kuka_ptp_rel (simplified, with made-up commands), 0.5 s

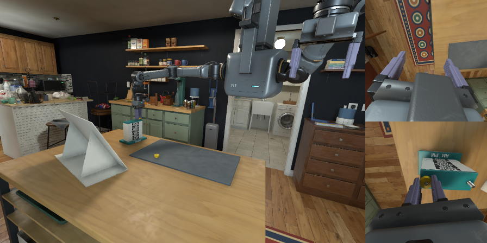R joints 86 75 -97 71 -80 2 152, 430 -621 171, 0 0 -100, 91 41 0, 26. L joints 142 32 -143 76 -83 45 117, 542 374 470, 0 0 -100, 0 -100 0, 94. Torso joints 777. Base. Camera 1086 425 432, -72 -66 -23, -68 73 5

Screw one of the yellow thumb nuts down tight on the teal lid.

R: PTP_REL {A1 0.18, A2 0.02, A3 -0.22, A4 0.23, A5 0.06, A6 -0.23, A7 -9.64}
R: GRIP(36.9)
